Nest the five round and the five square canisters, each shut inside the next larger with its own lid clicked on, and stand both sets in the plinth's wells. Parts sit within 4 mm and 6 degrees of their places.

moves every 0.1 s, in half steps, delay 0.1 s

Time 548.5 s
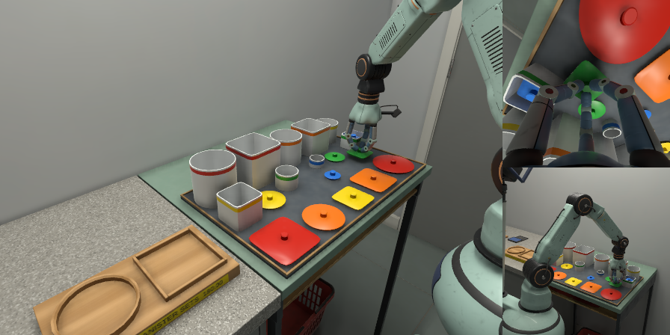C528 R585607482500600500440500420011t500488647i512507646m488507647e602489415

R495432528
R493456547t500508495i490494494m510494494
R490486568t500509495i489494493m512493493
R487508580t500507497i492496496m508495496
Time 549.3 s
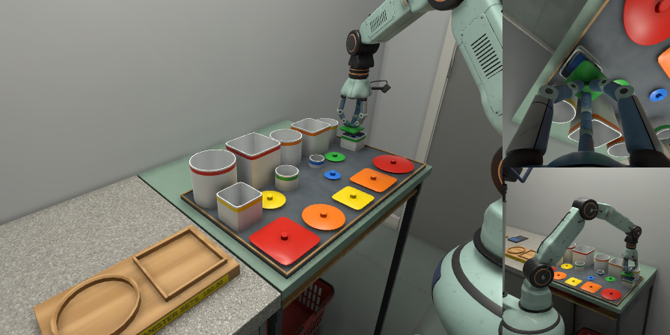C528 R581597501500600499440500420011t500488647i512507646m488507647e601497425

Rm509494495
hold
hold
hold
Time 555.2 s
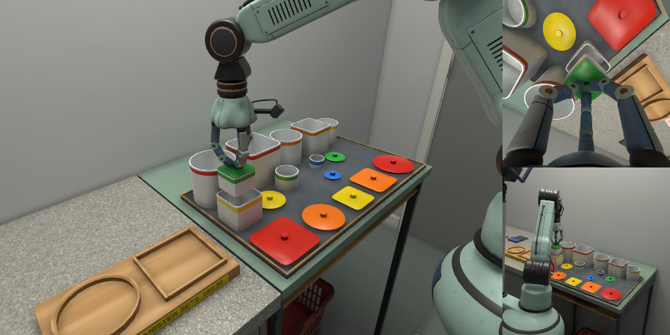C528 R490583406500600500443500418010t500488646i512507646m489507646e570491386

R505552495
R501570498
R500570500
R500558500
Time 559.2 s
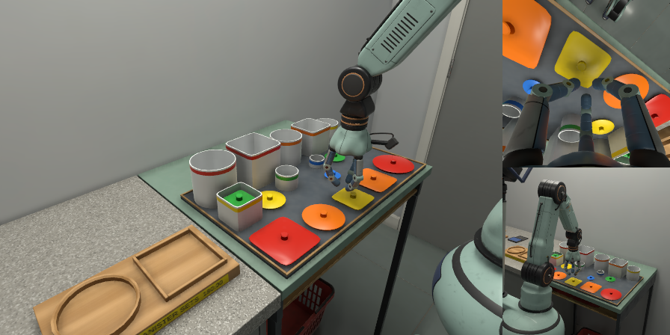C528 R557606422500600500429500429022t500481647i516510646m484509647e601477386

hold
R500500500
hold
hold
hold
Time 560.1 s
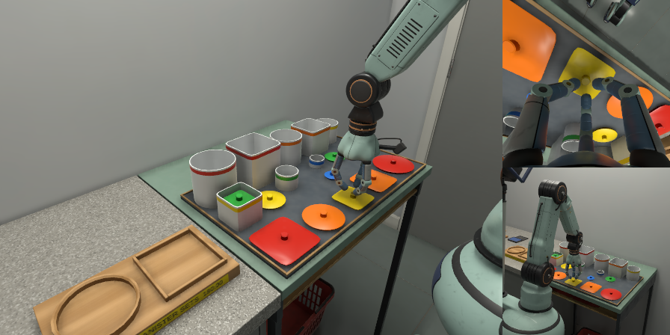C528 R563610422500600500429500430022t500481647i516510646m484509647e601477386

R500520500
hold
hold
hold
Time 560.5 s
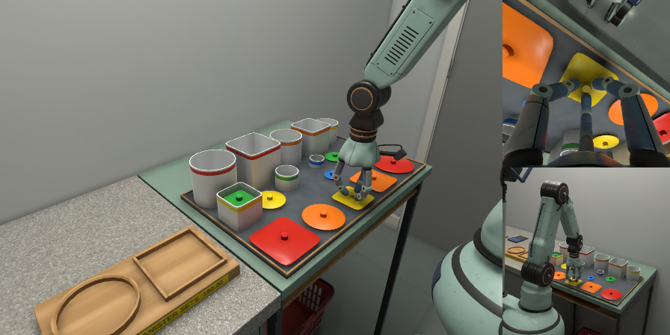C528 R563613422500600500429500430022t500481647i516510646m484509647e599478388

Rt500505500i496497500m505498500
R500500500
Rt500505500m505497500
Rt500505500i496498500m505497500
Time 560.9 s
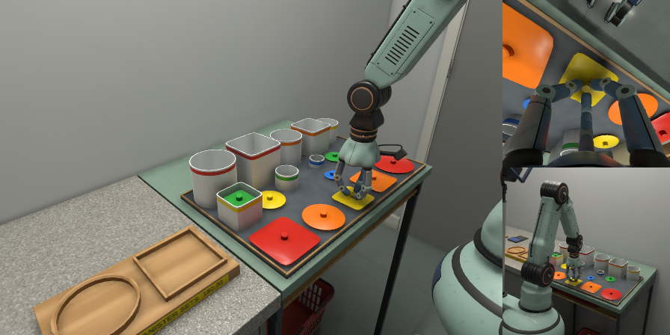C528 R563613422500600500429500430015t500485647i514508647m487508647e599478388

Rt500501500i499500500m502498499
Rt500505497i494497497m507496496
Rt500509495i489494493m512493492
Rt500511494i486492492m514491491
R494492500t500509496i489493494m512493493
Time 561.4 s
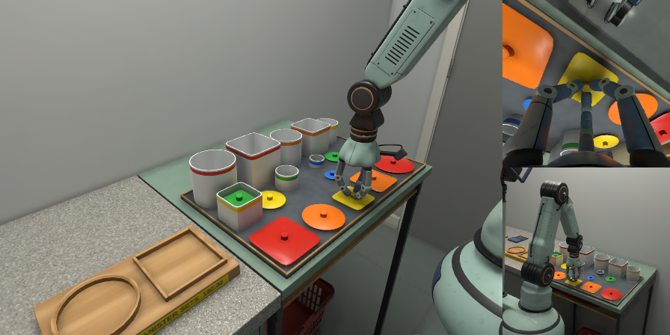C528 R563613422500600500429500430011t500486647i512507646m489507647e599478388

R484478496t500507497i492495496m509495495
R462466489
R434460484
R415460480
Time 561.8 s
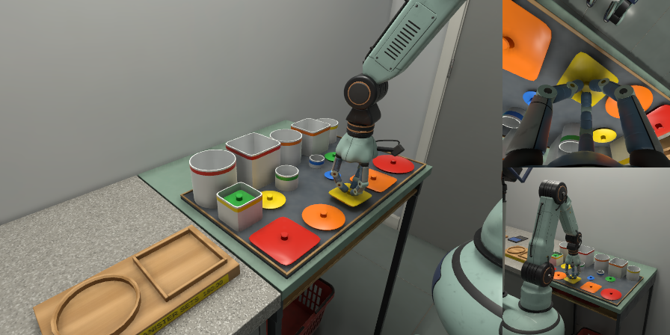C528 R557608420500600500429500430011t500486647i512507646m489507647e600477386

R404462479t500508496i490494494m511494494
R403466477t500509495i489493493m512493493
R403468477t500511495i488492493m514493492
R403466477
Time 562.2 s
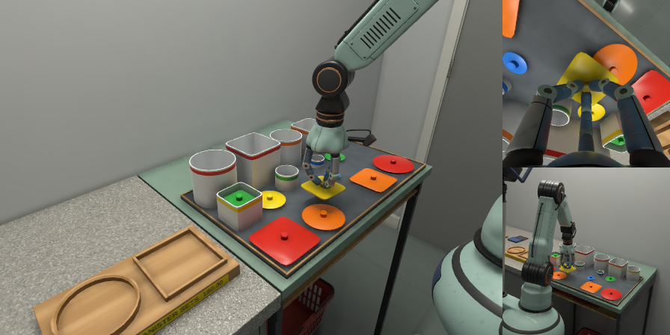C528 R537600415501600501429501430011t500487646i512507646m489507647e593479385

R403466477t500510495
R403466477
R404466479
R403468477
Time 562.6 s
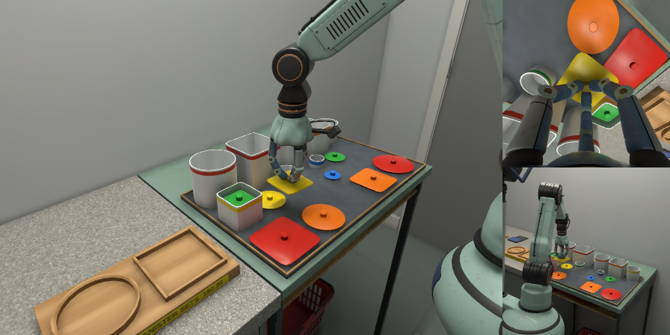C528 R518593410501600501429501430010t500487646i512507646m489507646e586482385

R401472477
R408482478
R415498480
R436516485
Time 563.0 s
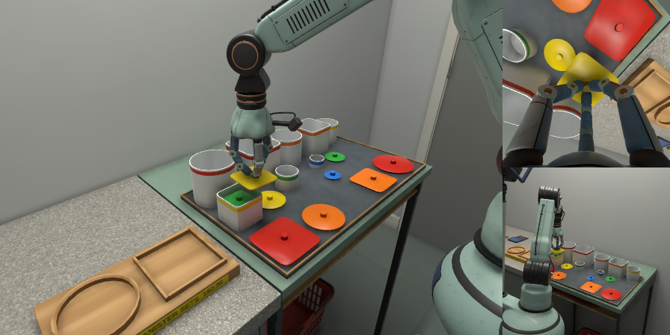C528 R495587405501600500429501430010t500487646i512507646m489507646e570491385

R463528491
R485526498t500508495i490493494m511494493
R496514499t500507497i492495496m509495495
R500504500
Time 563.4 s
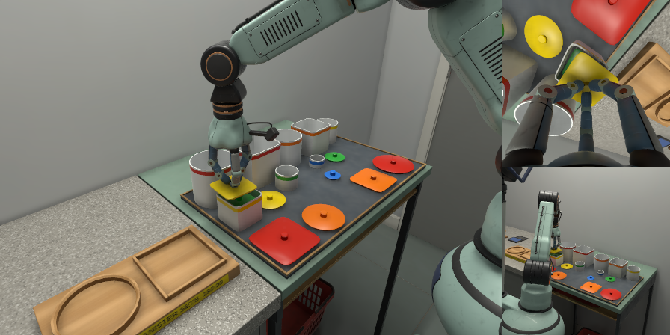C528 R487592403501600500429501429011t500487646i512507646m489507646e565494386

R500502500500500502500
hold
hold
hold
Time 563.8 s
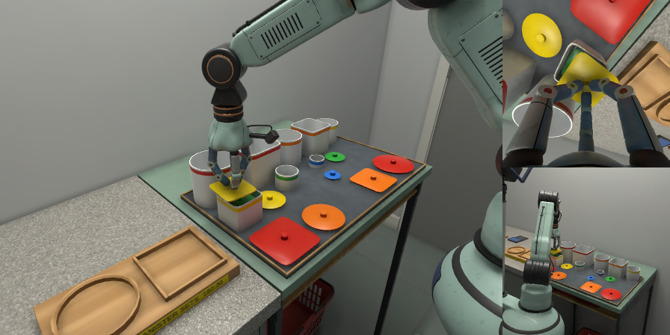C528 R487592403500600501429500430011t500487647i512507646m489507646e565494386

hold
R510504508499492496500
R520508514499486494500
R517516512499488496500
R510522506500494498500
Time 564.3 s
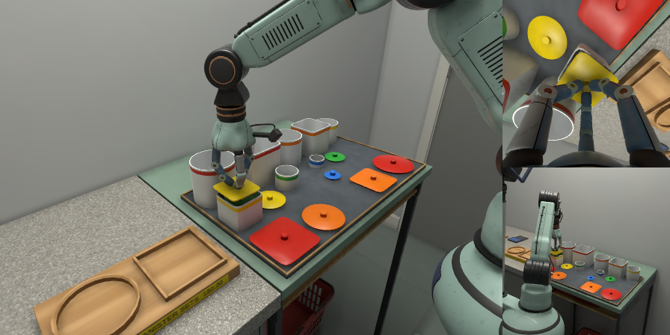C528 R490593405502600500434501425011t500487647i512507646m489507646e565494386

R502522501
R500516500
R500516500
R500518500
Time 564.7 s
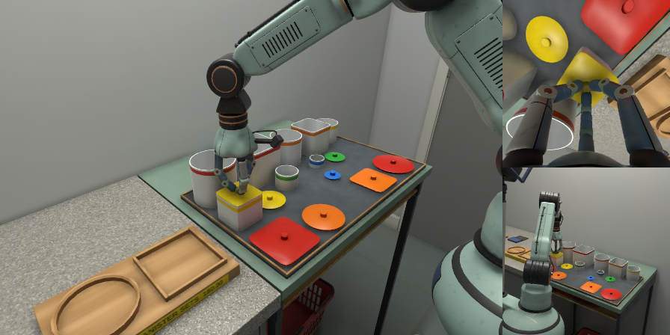C528 R490598405503600500435502424011t500487646i512507646m489507646e565495387

R500518500t500508496i491493495m510495495
R500518500t500509495i489492494m512494494
R500516500t500510495i488492493m513493494
Rm512493494
hold
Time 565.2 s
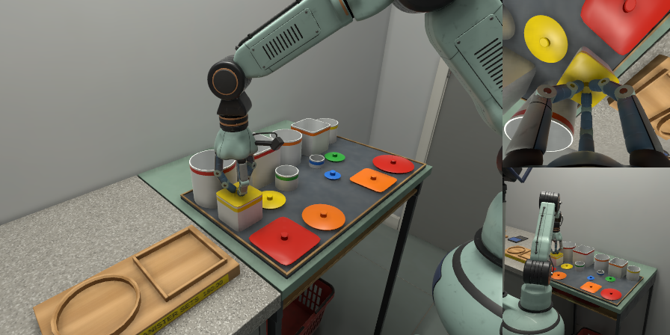C528 R490598405502600500435502424010t500487646i512506645m489507646e564496387

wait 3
R500504500t500512494i486491492m514492492
R500494500i485491492
R502486500i485491491m515492492
R504476501t500510495i487492493m512493494
R518464506t500508496i490494494m510494495
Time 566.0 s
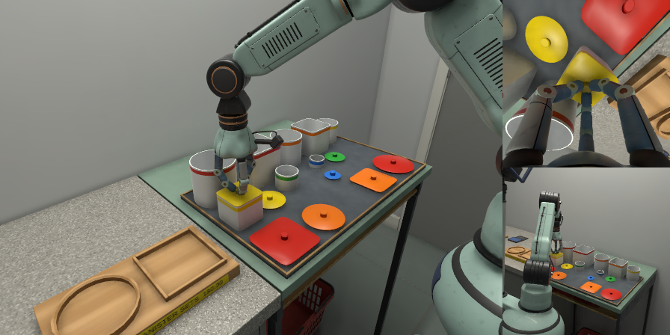C528 R491597405503600500435502424010t500487646i512507646m489507646e565495387

R534456512
R559452520i490493494
R582454531t500510495i488492493m513494493
R592464539t500511495i487491492m514493492
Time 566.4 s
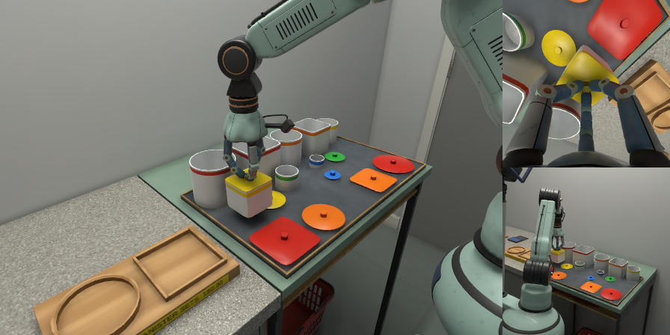C528 R498588408503600500435502424011t500487646i512507646m489507646e573489387

R594472544t500512494i485491491m516492491
R594476553
R589478558
R585478567m515492491
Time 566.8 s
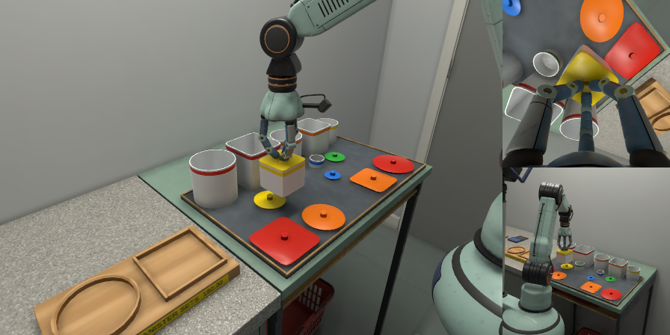C528 R518582418502600500435501424010t500487646i512507646m489507646e589481386

R578480573
R569480579
R563478587501500498500
R552478592
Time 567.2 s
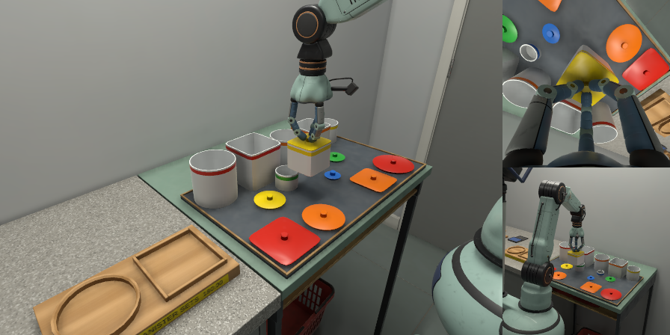C528 R537576436502600499435501424010t500487646i512507646m489507646e599478388

R543478598501500498500
R532478603
R522478606
R515480608
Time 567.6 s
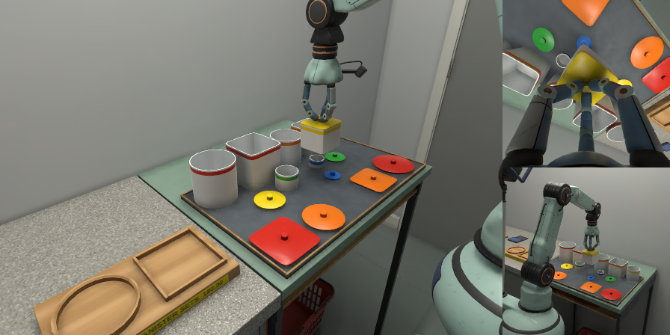C528 R545572454502600499435501424010t500487646i512507646m489507646e598480393

R506482608
R498486606
R491488605
R488496600
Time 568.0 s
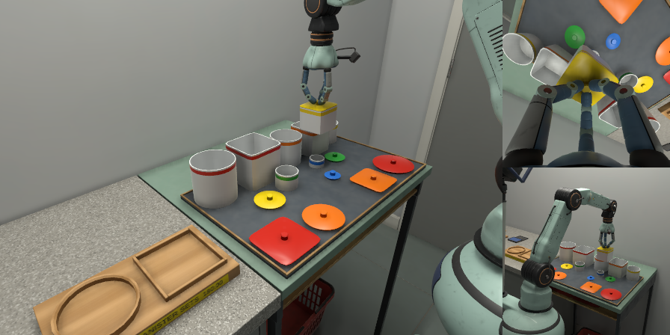C528 R546568481503600499435501424010t500487646i512507646m489507646e590491412

R487506586
R488514559502500500500
R492518533
R497512513
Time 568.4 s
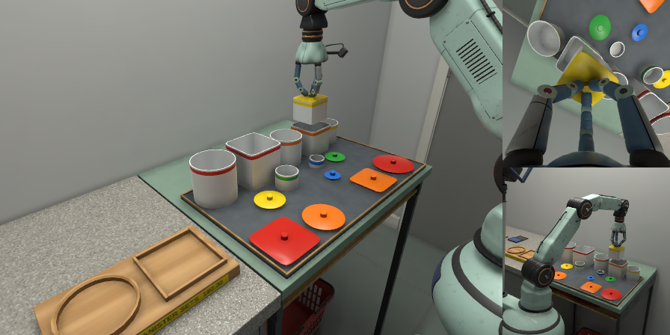C528 R544569496503600499435501424010t500487646i512507646m489507646e586500422

R499504504
hold
hold
R500500500
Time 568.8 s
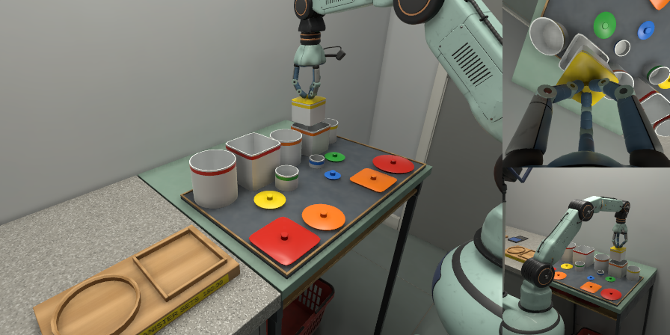C528 R543571498503600500435502424010t500487646i512507646m489507646e586502424

hold
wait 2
R514504505501498504500
R525514510500498508500
R520536507
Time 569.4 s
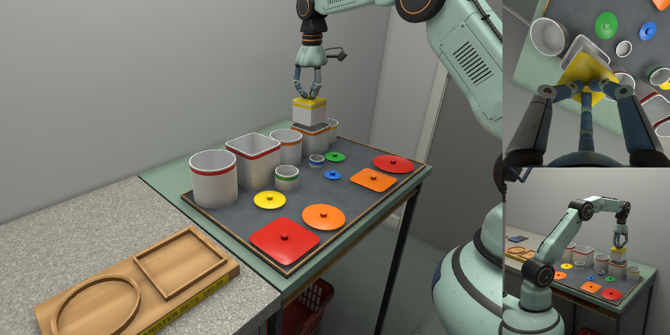C528 R545572499501600500435501424010t500487646i512507646m489507646e587501424

R507558504
R498574500
R498578500
R500570500
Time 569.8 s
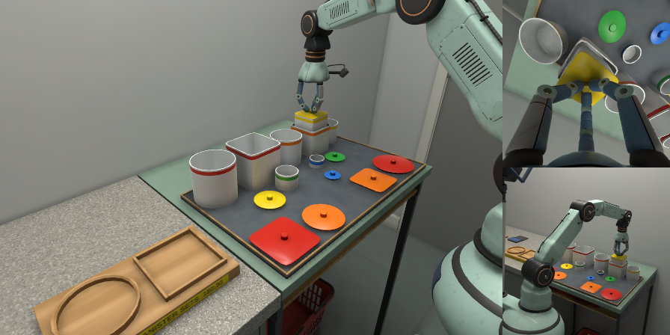C528 R546585500500600499436499424010t500487646i512507646m489507646e588502425

R502556500
R500540500
R500522500
R500508500
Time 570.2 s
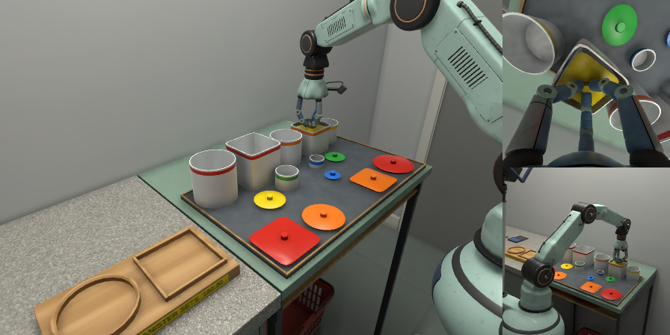C528 R547597500500600499435499424010t500487646i512507646m489507646e586505427

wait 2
R500500500
Rt500509495i488493493m511494494
Rt500503499i496497498m504498498
Rt500499500i501501500m499501500
Rt500497500i503502500m497502500
Rt500496500i503502500m497502500
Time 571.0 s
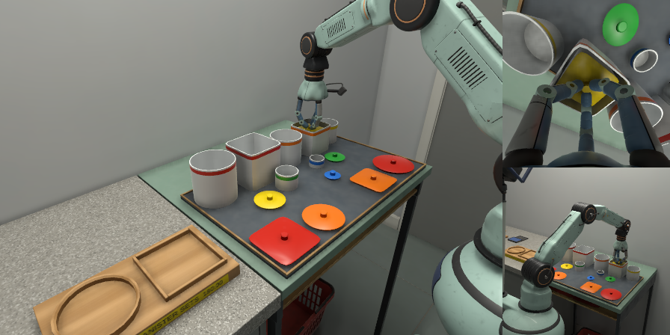C528 R547597500500600500435499424012t500486646i513507646m488507647e586506428

hold
Rm498501500
Rt500499500m498501500
hold
Ri501501500
hold
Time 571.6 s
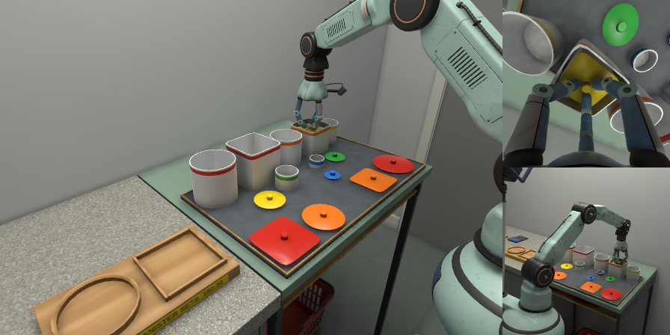C528 R547597500500600500435499424021t500482646i516509646m484510647e586506428

hold
R500488500
R501474498
R507462488500502500500
R516456473500508500500
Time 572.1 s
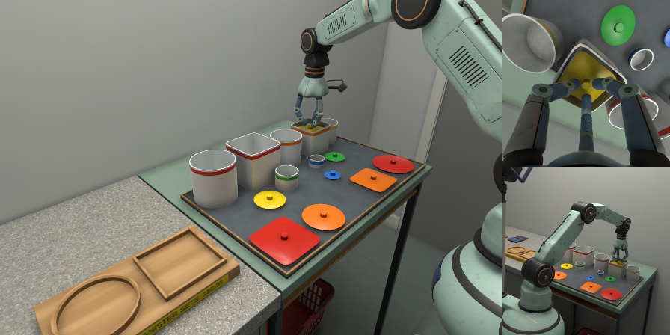C528 R547594499500600500435499424022t500482646i517510646m484510647e586505427

R532472449500518500500
R547494426500524500500
R557512416500528500500
R558524411498530500500
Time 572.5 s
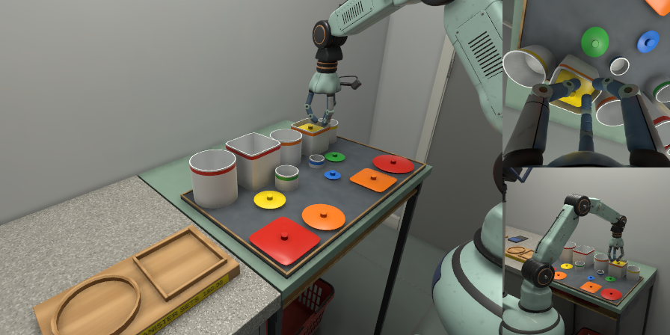C528 R555589487499600501425500434022t500482646i517510646m484510647e592494417

R556530412498530499500
R555532414500530498500
R556534412500530498500
R559534413498530499500
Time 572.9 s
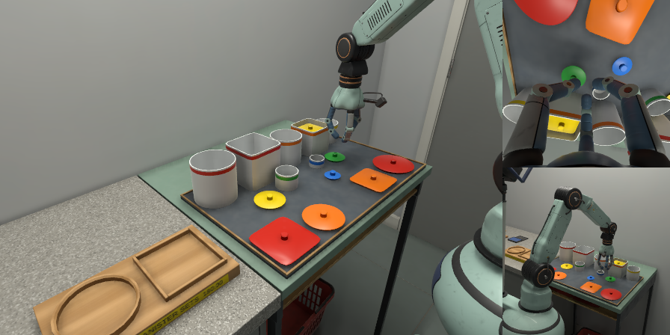C528 R568596468499600501412500453022t500482646i517510646m484510647e599484404

R555536416498528500500
R550538421498526500500
R537534441500518498500
R522528466500508498500
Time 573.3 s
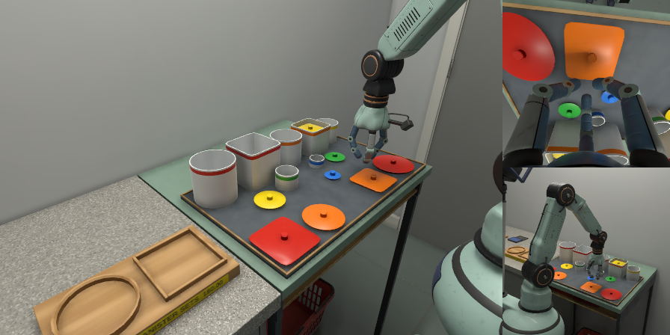C528 R579604450499600500404500472022t500482646i517510646m484510647e604479395

R512518483
hold
hold
hold
hold
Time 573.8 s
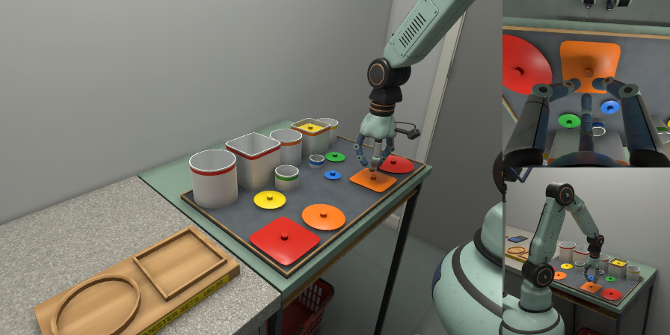C528 R582607447500600500404500473022t500482646i517510646m484510647e605479394

R500500500
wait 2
R505512488500502500500
R511524477
R510528481
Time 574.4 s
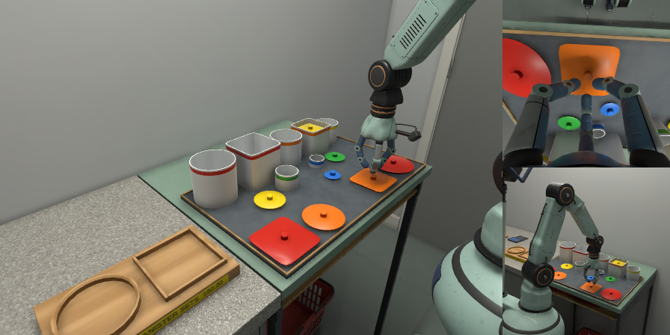C528 R583609445500600500403500474022t500482646i517510646m484510647e605479394

R504528493
R500518500
hold
hold
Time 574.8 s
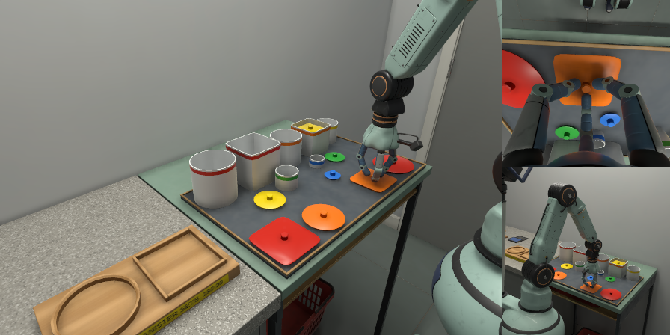C528 R583613444500600500403500474022t500482646i517510646m484510647e604480396

hold
Rt500504500i496498500m504497500
hold
Rt500505500i496498500m504497500
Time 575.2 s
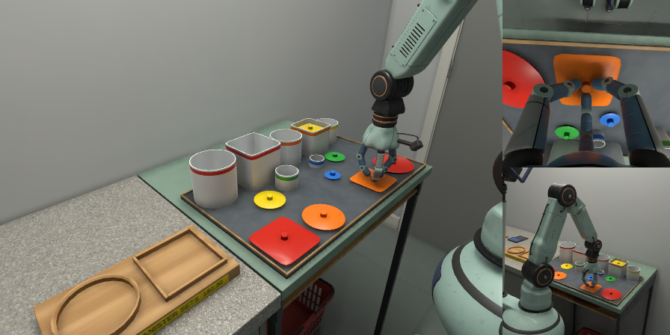C528 R583613443500600500403500474018t500484646i515509646m485509647e604480396

Rt500505500i496498500m505497500
Rt500499500i496497500m501500500
Rt500502499i498499499m503498498
Rt500507497i493496496m508495495
Rt500509496i491495494m511493494
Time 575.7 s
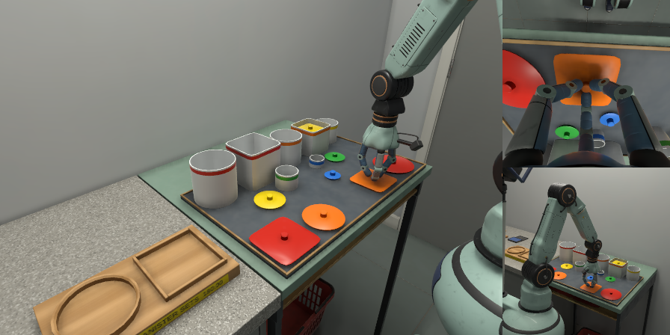C528 R583613443500600500403500474013t500485647i512507647m487507647e604480396

R499490502
R496472507
R485456522
R472446544
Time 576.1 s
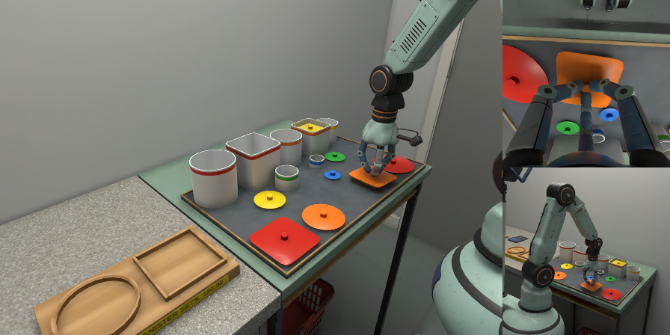C528 R583609445500600500403500474011t500487646i511507646m488507647e604479395

R460444564
R454446571
R453452574t500509495i491493494m513494493
R453454576t500508496i492494495m511494494
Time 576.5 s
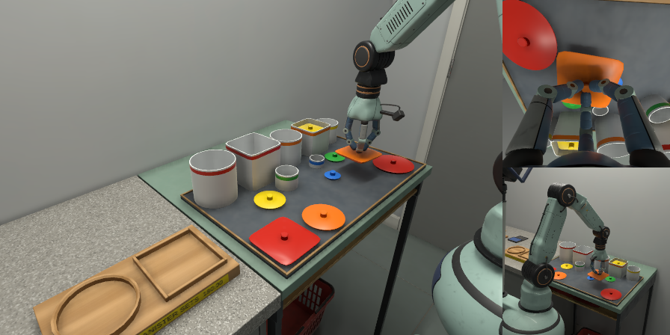C528 R573597459500600500403500474011t500487646i511507646m488506647e603480396

R452456578
R452458578t500509496i491493495m512493493
R450462579t500510495i490492494m514493492
R453472574i489492494m514492492
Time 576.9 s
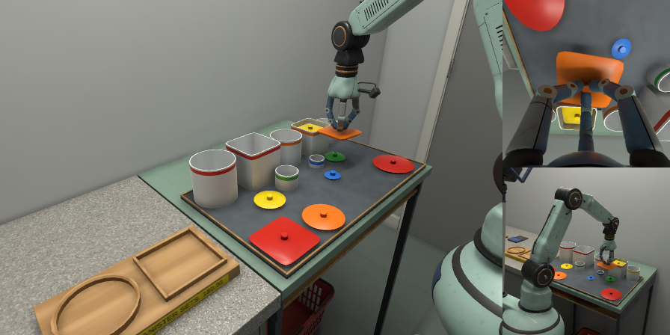C528 R563588475501600500403500474011t500487646i511507646m488507646e598484405

R461488559i489492493
R474506537
R488512519t500509496i491493495m512494494
R496508507t500508497i492494496m511495495
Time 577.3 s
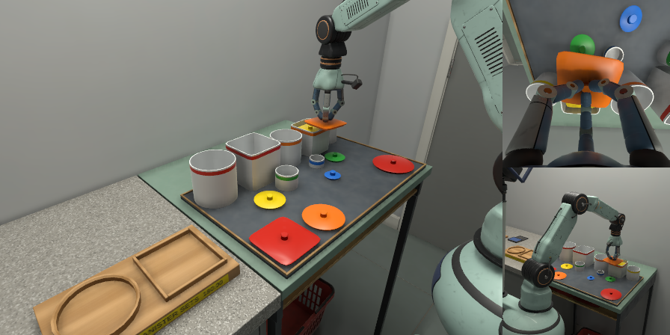C528 R555586486501600500403500474011t500487646i511507646m488506646e593491414

Rt500507497i493494496m510495495
hold
R500500500
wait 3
R489500515500498500500
